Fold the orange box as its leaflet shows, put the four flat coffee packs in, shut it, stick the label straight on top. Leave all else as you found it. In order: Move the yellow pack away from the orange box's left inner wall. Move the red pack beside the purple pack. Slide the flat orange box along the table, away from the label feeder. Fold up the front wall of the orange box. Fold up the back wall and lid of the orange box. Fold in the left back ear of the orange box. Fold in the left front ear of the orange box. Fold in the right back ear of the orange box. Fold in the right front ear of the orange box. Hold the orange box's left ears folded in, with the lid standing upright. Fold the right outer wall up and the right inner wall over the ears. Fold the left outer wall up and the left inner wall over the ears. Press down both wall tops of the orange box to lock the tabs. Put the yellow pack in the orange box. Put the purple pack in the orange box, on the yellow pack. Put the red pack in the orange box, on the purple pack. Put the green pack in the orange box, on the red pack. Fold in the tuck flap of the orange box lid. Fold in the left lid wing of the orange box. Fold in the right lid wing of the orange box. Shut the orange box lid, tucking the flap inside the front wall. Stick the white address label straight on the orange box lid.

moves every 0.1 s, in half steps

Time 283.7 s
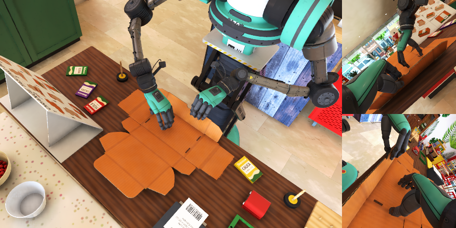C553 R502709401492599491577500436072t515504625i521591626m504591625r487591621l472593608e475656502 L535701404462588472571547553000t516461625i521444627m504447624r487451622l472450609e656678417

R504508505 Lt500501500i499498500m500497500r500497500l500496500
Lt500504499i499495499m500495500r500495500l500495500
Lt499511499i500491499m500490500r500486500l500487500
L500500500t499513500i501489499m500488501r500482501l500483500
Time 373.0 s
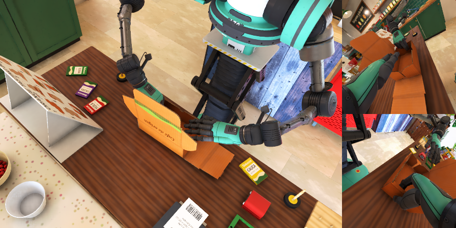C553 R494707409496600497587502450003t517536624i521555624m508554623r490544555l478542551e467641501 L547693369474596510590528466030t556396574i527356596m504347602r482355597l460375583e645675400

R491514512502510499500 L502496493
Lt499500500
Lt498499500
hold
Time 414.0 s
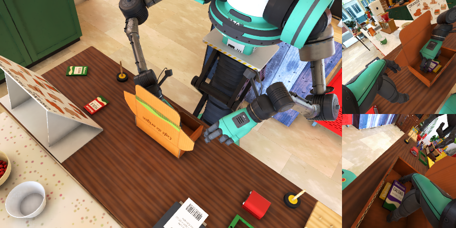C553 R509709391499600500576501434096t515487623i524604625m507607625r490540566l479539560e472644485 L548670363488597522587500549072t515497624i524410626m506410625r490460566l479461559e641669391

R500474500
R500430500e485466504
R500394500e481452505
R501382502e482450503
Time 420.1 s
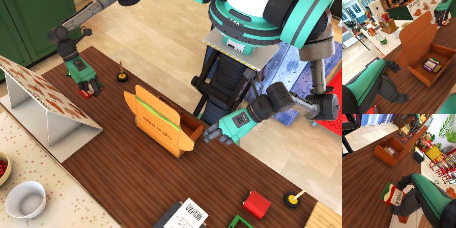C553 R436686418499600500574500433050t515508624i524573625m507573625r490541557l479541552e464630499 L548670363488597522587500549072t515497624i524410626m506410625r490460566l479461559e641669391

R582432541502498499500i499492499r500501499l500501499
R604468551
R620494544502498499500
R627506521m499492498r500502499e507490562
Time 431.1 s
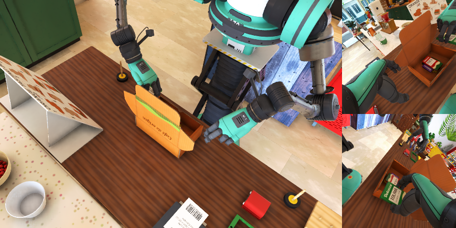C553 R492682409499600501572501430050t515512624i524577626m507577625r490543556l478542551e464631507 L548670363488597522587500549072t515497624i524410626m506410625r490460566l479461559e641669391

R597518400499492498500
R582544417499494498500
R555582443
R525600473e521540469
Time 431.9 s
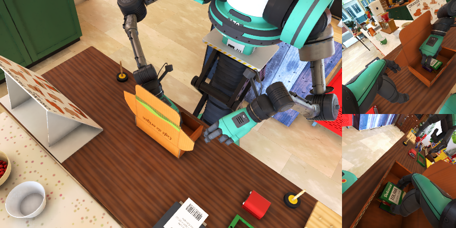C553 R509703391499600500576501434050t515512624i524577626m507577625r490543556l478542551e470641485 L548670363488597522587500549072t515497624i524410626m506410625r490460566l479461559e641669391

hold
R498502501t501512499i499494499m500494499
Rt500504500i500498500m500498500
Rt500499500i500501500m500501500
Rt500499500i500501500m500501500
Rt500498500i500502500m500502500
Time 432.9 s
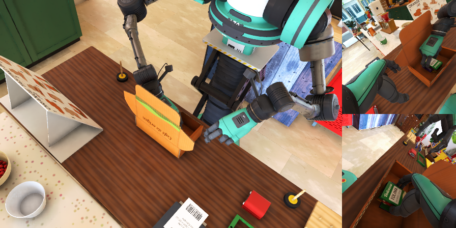C553 R509703391499600500575501434065t515505624i524585626m507585625r490542557l478541553e470641485 L548670363488597522587500549072t515497624i524410626m506410625r490460566l479461559e641669391

Rt500498500r500499504l501498504
Rr500498507l501498503
Rt500501500r500499505l501499503
hold
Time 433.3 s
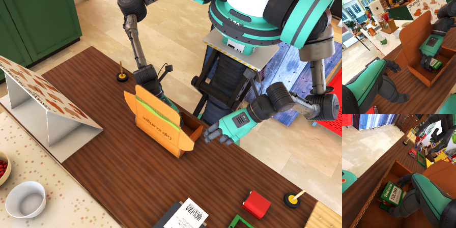C553 R509703391499600500575501434072t515503624i524590626m507590625r490540563l479539557e470641485 L548670363488597522587500549072t515497624i524410626m506410625r490460566l479461559e641669391

Rl500500502
Rr500500501
hold
R500494500498500497500t500502500 L488478494498494497500t500501500i500498500m500499500
R497484500495500494500t500506500i499498500m500497500r500500499 L465442484490482493500
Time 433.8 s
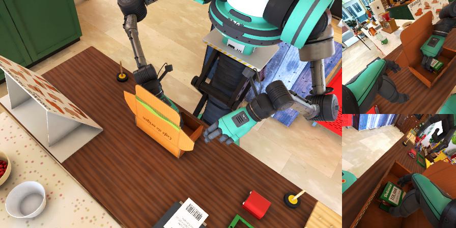C553 R509703391500600499576499434070t515505624i524590626m507590625r490540566l478539559e470641485 L547668362488597521586499552073t515498624i524409626m506409625r490460566l479461559e640669390

R496476501491500492500t500503500i500499500m500498500r499500500 L446410479484472489500t500502500i500497500m500498500
R493474500490500490500t500504500i500496500m500495500 L437400477482468486500m500498500
R494478502490500487500t500504500i500496500m500495500r500500501 L430410491483472488500m500498500
R494478499491500489500i500496500m500495500 L419428516487478490500t500501500
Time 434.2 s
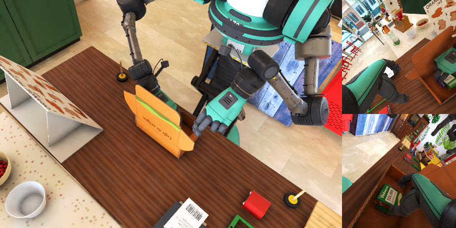C553 R509698391508599493575489435060t515510624i524586626m507584625r490540566l478539559e469642489 L534650358494600508573499568077t515499624i524407626m506407625r490460566l479461559e621659378

R497482500491500492500t500505500i500496500m500495500 L410448541488484491500
R498486501491500492500t500504500i500496500m500495500 L405460557491488492500
R497492502493500490500t500504500i500496500m500495500 L403470564494492495500
R496494501494500492500t500504500i500495500m500496500 L403476567494492495500
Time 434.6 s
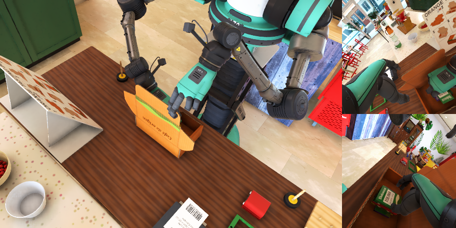C553 R509695390513598488574482436051t515514624i524582626m507579625r490540566l478539559e469643492 L518642367498600503568499574078t515500624i524407626m506407625r490460566l479461559e599650377

R497498500494500492500t500504500i500495500m500495500 L421506558495494496500e432476519
R498498501492500493500t500504500i500495500m500496500 L455554540496496498500e479510516
R498500501494502492500t500504500i500494500m500495500 L485572519
R500502500495500494500t499504500i500494500m500496500 L500546507
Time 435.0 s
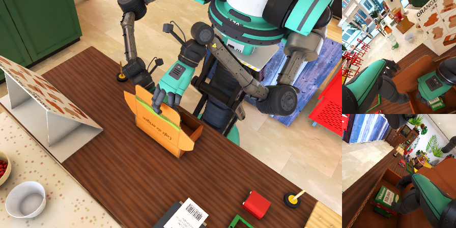C553 R508695391519597483573475436039t516519624i524574626m507573625r490540566l478539559e470645494 L507651376500600500565500576078t515500624i524407626m506407625r490460566l479461559e591650380

R500500500495500494500t499504500i500494500m500495500 L501512502
R498502501494500495500t500504500i500495500m500496500
R497502502494500495500t500504500i500494500m500495500
R496502501495500494500t500504500m500496500
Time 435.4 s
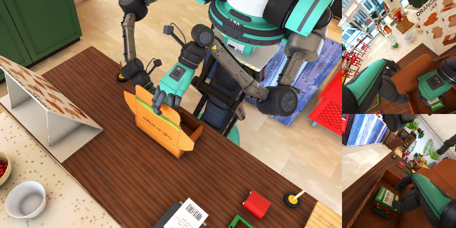C553 R508696391523595479572469438028t515524624i524567626m507567626r490540566l478539559e470647496 L506651376500600500565500576078t515500624i524407626m506407625r490460566l479461559e592651380

R496502501494500492500t500504500i500494500m500495500
R498502501494500492500t500504500m500496500
R500502503495500494500t500505500i500495500m500495500
R498502501494500495500t500505500e500502507
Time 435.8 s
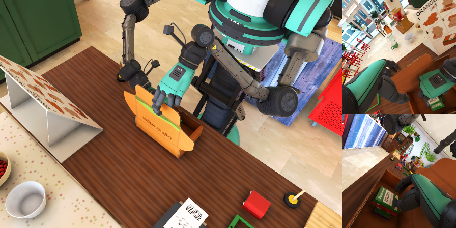C553 R508696391528593476570463439017t515529624i524561626m507561626r490540566l478539559e471649497 L507651376500600500565500576078t515500624i524407626m506407625r490460566l479461559e592651380

R497502502494500495500t500505500i500495500m500495500
R496502501495500494500t500505500
R497510500495500494500t500505500i500496500m500496500
R499522498t500505500
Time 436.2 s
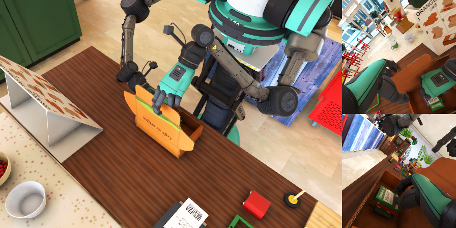C553 R507697391531591472569458441007t515535624i524557626m507557626r490540566l478539559e472651499 L507651376500600500565500576078t515500624i524407626m506407625r490460566l479461559e592651380

R500532497t500505500i500493500m500494500
R499534498t500505500m500494500
R500532500t499503500
Rt499500501
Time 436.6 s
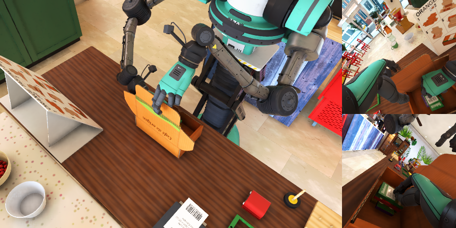C553 R507701390532590471568457441000t516547622i525554627m507553627r490540566l478539559e473653498 L507651377500600500565500576078t515500624i524407626m506407625r490460566l479461559e592651380

Rt499497501i498495498m499496498r500500499 L500500497
Rt500501499i498492497m499493496r500500497l501501498
Rt500506497i497489496m499490495
Rr500500497l501501497
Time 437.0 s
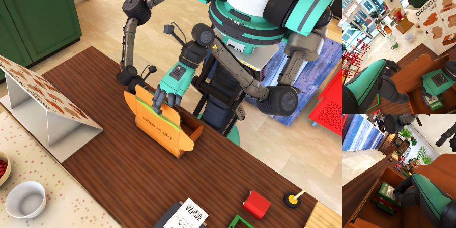C553 R507701390532590471569457441000t516547621i525552626m506552625r490540564l479539557e473653498 L507651377500600500565500576078t515500624i524407626m506407625r490460566l479461559e592651380

Rr500500497
Rr500500497l500500498 L498500497
Rr500500497l500500498 L496500495
hold
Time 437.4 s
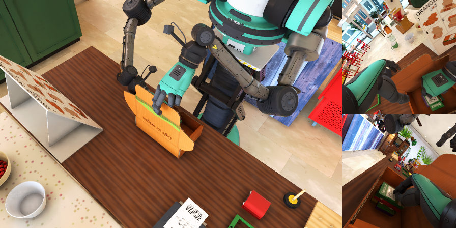C553 R507701390532590471568457441000t516547621i525552626m506551625r490540560l479540555e473653498 L507651376500600500565500576078t515500624i524407626m506407625r490460566l479461559e592651380

Rr500501497l500501498
hold
Rr500501497l500501498
L503502500
L515500513
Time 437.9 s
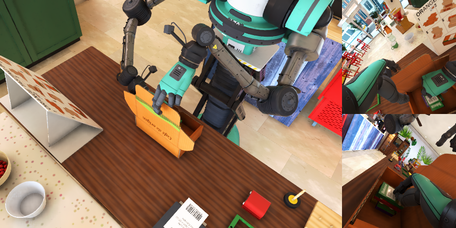C553 R507701390532590471568457441000t516547621i525552626m506551625r490541557l478541552e473653498 L507651377500600500565500576078t515500624i524407626m506407625r490460566l479461559e592651380

Rr499501499l500501499 L529500531
L536500540
L537504542
L536508540e519506495
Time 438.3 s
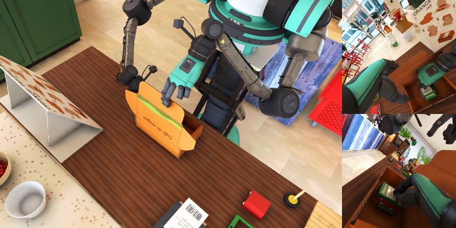C553 R507701390532590471569457441000t515548621i525552626m506551625r490542556l478542551e473653498 L514651385499600499565501576081t515500624i524404625m507404625r490460566l479461559e594654381

L536512540e525496486
L535522539i499504500m500504500e529492483
L531532537i499507500m500507500e531496484
L525544529i499509501m500509500e535496486
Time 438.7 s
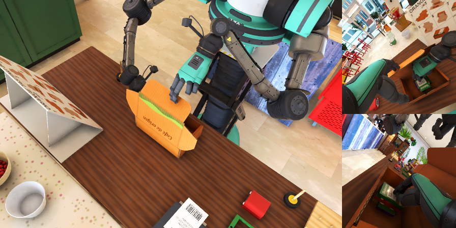C553 R508701390531590469569456442000t515548621i525552626m506551625r490542556l478542551e473654499 L520655392499600499565501576083t515500624i524402624m507401625r490460566l479461559e600654378

L517552519m499510500e534498489
L506560505i500506501m499510501e531504494
L495560494i500502501m499509501
L493542490
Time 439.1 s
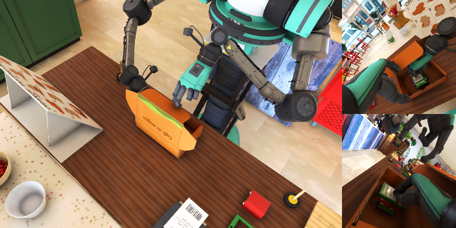C553 R508701390531590470568457441000t516548621i525552626m506551625r490542556l478542551e473654498 L522666394499600499565501576075t515500624i523409626m506411625r490460566l479461559e606654376

Li501500500m500499500
Li501500500m501496500
Rr500501499 Li500499500m501495500
hold
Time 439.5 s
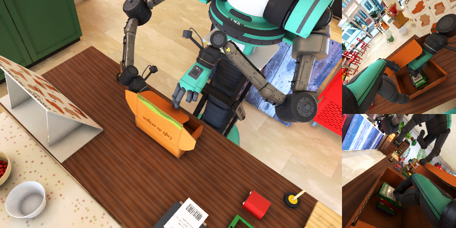C553 R508701390532590471568457441000t516548621i525552626m506551625r490542556l478542551e473654498 L522667394499600500565501576077t515500624i524409626m507408626r490460566l479461559e607655377

L491484489i500498500
L484446479i500498499
L471422462e466440476
L457422444503500500500e469432473
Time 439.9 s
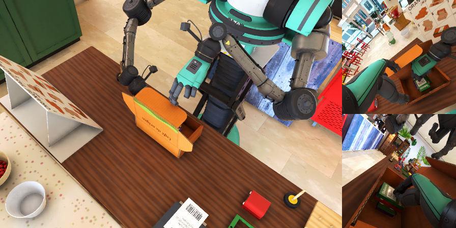C553 R508701390532590471569457441000t516548621i525552626m506551625r490543556l478542551e473654498 L518656389500600500565500576077t515500624i524407625m507408625r490460566l479461559e603650375

L469442423508500507500t500498500i500501500m500501500e503456478
L501466406516500518500t500493501i500504501m500503500r500500499l500500499
L533486394523498527500t500488501i500507501m500506500r500500497l500500497
L550496394527498532500t500499500i500503500m500502500r500500501l500500501
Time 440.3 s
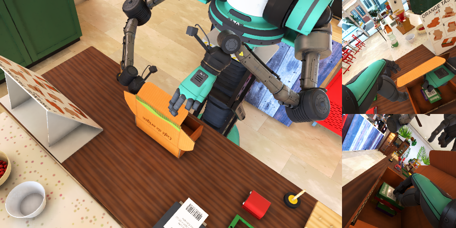C553 R507701390532590471569457441000t516548621i525552626m506551625r490543556l478542551e473654498 L518650374490599509565499576068t515494625i524411626m507411625r490460565l479461558e610646371

L553498394527500532500t500499499i500503500m500503500r500500501l500500501
L551500396527500532500t500504499i500499500m500501500
L539524402528498534500t500497500i500502500m500504500
L520564414532498538500t500498500i500501500m500502500
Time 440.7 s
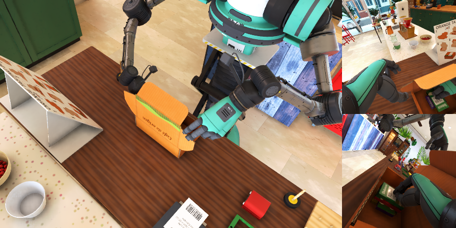C553 R508701390532590471569457441000t516548621i525552626m506551625r490543556l478542551e473654498 L528651353465589530566500576064t515493625i524413626m507415625r490460566l478461559e630651373

L506596422537500542500t500495500i500504500m500505500
L501608426538498544500t500496500i500504500m500505500
L499610430538498544500t500496500i500504500m500505500
L492612440537498542500t500496500i500504500m500504500
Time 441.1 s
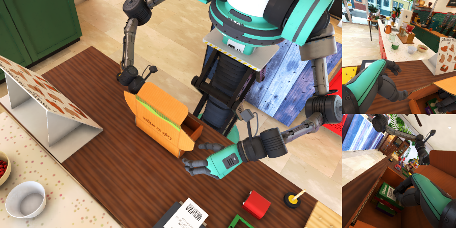C553 R508701390532590471569457441000t516548621i525552626m506551625r490543556l478542551e473654498 L527671339442564551566500575055t515488625i524417626m507420626r490460566l478461559e636662382

L471598472528498534500t500496500i500505500
L443572524516498521500t500499500i500501500
L436540549t500495499i500502499m500504499r500500499l500500499
L461518535t500499500i500502500m500501500r500500501l501500500
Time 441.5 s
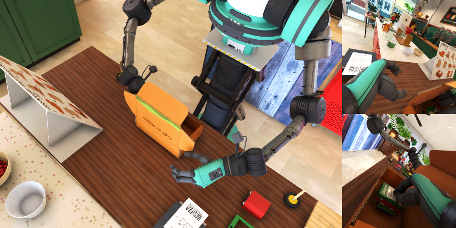C553 R507701390532590471569457441000t516548621i525552626m506551625r490543556l478542551e473654498 L518682343434550557566501576047t515484624i524421625m507424625r490460565l478461559e629670388

L487504510t500497500i500503500m500502500r500499500
Lt500501500i500501500m500498500r500500501l500500501
hold
hold
hold
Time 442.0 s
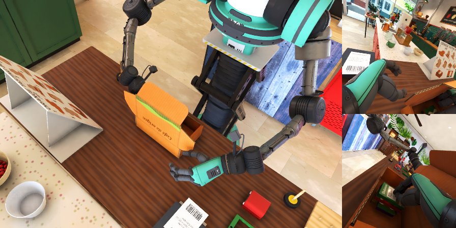C553 R507701390532590471569457441000t516548621i525552626m506551625r490543556l478542551e473654498 L517683343434550556565500576047t515484624i524422625m507422625r490460566l478461560e628671389

L497502500
hold
hold
L512502516
L528502534
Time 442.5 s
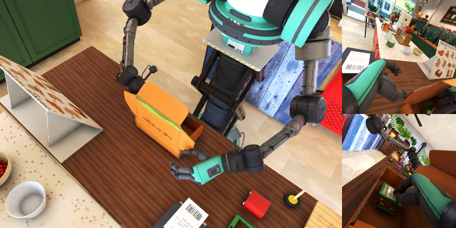C553 R507701390532590471569457441000t516548621i525552626m506551625r490543556l478542551e473654498 L519683345434550556565501576047t515484624i524422625m507422625r490460566l478461560e630671389

L535504546
L528504549
L513502550e542502518
L500498553502500499500t499503501
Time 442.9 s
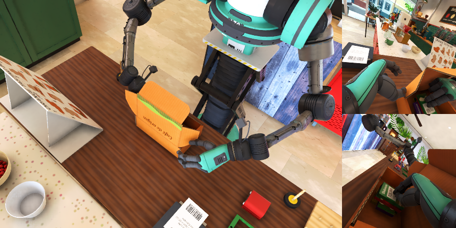C553 R508701390532590471569457441000t516548621i525552626m506551625r490543556l478542551e473654498 L524683354434550556565501576043t515480624i524422625m507422625r490460566l478461560e639673394

L481490547t499505501
L468484540t500503501i500502500m500502500
L465482527t502498500r500500499
L471486517t503489499i500504500m500505500r500499498l501500498
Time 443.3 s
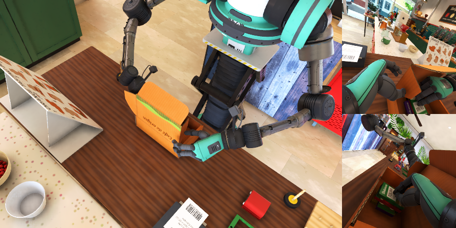C553 R508701390532590471569457441000t516548621i525552626m506551625r490543556l478542551e473654498 L519680363435551556565500576042t513481624i524424625m507424625r490460566l478461560e639673395

L480490510t504478496i499509499m499509498r500500497l501500497
L488494507t504476494i499512498m499511497r500500497
L492496503t504472490i499515496m499514495r500500497l501500497
L492498503t503484494i499510498m500509498r500500497
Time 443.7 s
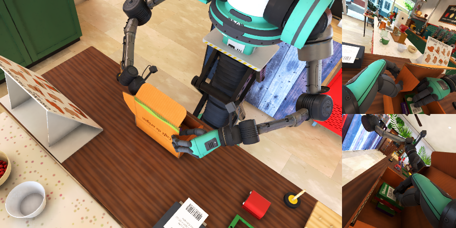C553 R508701390532590471569457441000t516548621i525552626m506551625r490543556l478542551e473653498 L517679364435550556565500576007t515458619i523435623m506436622r490460562l479461556e638673394

L492496503t502491498i499508499m500507499r500500497l501499498
L491494504i500507499m500506499r500500497l500500498
L489496506t502493498l500500498
L488496507t502490497i500508499m500507499r500499497l500500498
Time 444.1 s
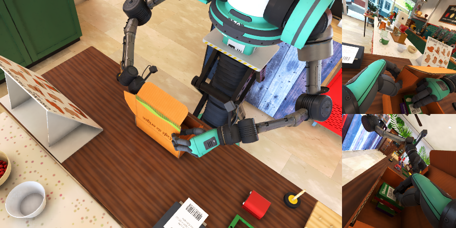C553 R508701390532590471569457441000t516548621i525552626m506551625r490543556l478542551e473653498 L516679365434551556565500576003t514457620i523439623m506439622r490460559l479461554e637674394

L488496507t503493498i500505499m500505500l500499498
L488496507
L488496507t503497500i500501500m500502500r500499499l500499499
L488496507i500503500m500503499l500499499
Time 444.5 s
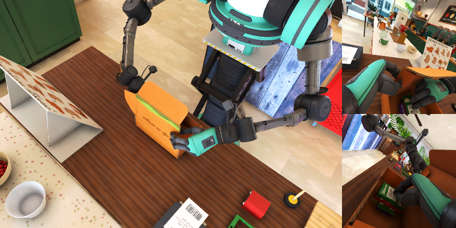C553 R507701390532590471569457441000t516548621i525552626m506551625r490543556l478542551e473653498 L515678365434550556565500576001t513457621i523441624m506440623r490459557l479459552e636674394

L488498507t504495499m500504499r500499499
L489500506t504491497i499505499m500505498r499499499
L489500506t504486495i499506498m500507498r499499499
L488500507t504487495m500506498
